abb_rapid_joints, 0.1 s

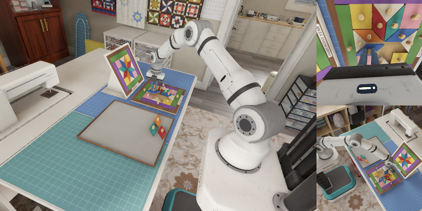R joints 45 62 70 0 48 42, 538 -472 60, 0 0 -100, -100 -7 0, 12. Torso joints 530. Base. Camera 270 488 662, 18 -78 -59, -94 -31 12
MoveAbsJ [44.6,61.8,70.1,-0.4,48.0,41.9], vmax, fine, tool0;
g_MoveTo 11.5;
Set_torso [530.0];
Set_base [0.0,0.0,0.0];

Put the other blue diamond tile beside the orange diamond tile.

MoveAbsJ [44.7,62.4,70.3,-0.1,46.8,41.5], vmax, fine, tool0;
g_MoveTo 0.5;
Set_base [-0.1,0.0,0.0];
